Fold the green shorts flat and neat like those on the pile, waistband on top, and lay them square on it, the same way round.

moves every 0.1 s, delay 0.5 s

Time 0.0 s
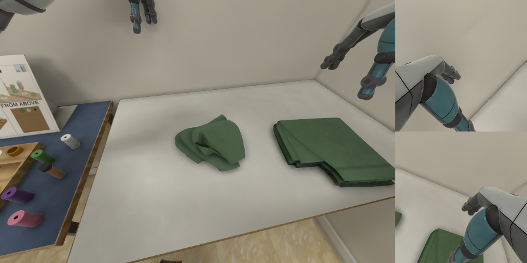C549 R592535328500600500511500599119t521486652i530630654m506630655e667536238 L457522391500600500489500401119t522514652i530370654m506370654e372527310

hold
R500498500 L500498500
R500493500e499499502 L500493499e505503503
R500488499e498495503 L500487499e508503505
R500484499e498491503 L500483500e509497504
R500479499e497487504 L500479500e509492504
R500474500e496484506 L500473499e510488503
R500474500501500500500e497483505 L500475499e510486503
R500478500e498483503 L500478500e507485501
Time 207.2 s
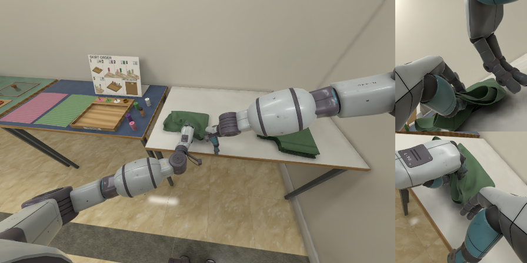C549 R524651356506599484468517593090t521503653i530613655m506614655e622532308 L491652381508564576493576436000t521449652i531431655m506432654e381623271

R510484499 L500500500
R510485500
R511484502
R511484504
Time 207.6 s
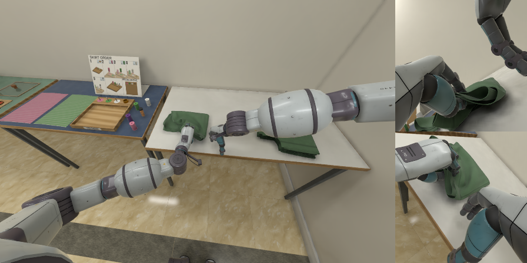C549 R530646354506599484468517593090t521503653i530613655m506614655e630532303 L491652381508564576493576436000t521449652i531431655m506432654e381623271

R511486506
R511486508
R511487509
R511488511
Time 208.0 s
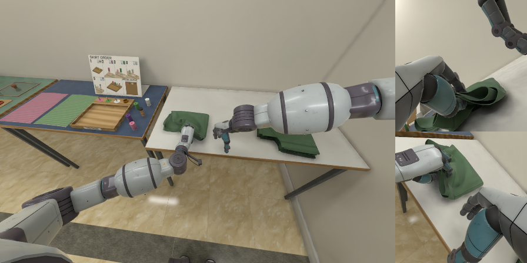C549 R534639354506599484468517593090t521503653i530613655m506614655e634527298 L491652381508564576493576436000t521449652i531431655m506432654e381623271

R510488512e502489496
R510489513e501489497
R510489514
R509491513
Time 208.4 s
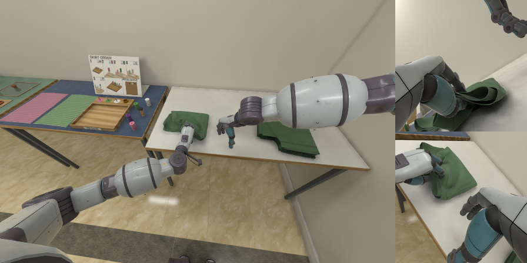C549 R539633358506599484468517593090t521503653i530613655m506614655e637523295 L491652381508564576493576436000t521449652i531431655m506432654e381623271

R508489514
R507491513
R506493512
R504496509
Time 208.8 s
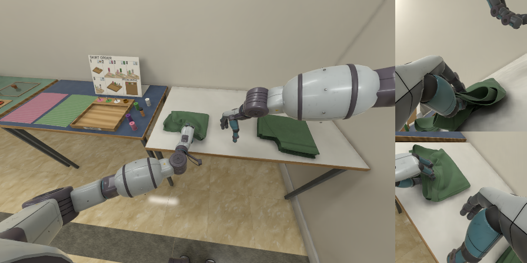C549 R544628363506598484468517593090t521503653i530613655m506614655e638519294 L491652381508565576493576436000t521449652i531431655m506432654e381623271

R502497505
hold
hold
hold
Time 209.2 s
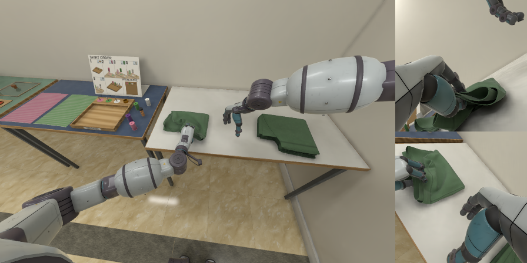C549 R547624369506598484468517593090t521503653i530613655m506614655e638517293 L491652381508564576493576436000t521449652i531431655m506432654e381623271

Lt503483493i498515494m500506497
Lt501497498i498503497m500496499
Lt500514501i499489499m500487500
Lt501520502i499485500m500487500
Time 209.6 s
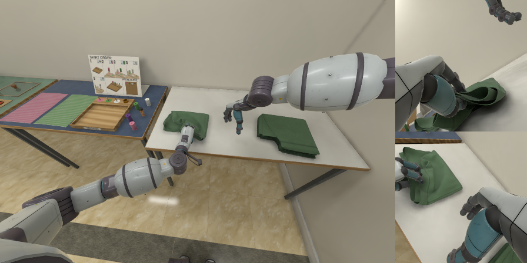C549 R547623370506598484468517593090t521503653i530613655m506614655e638516293 L491652381508564576493576436000t521449652i531431655m506432654e381623271

Lt501521502i500483501m500486501
Lt500511501i500492501m500493501
Lt500503500i500498500
hold
L500500499
L499500499
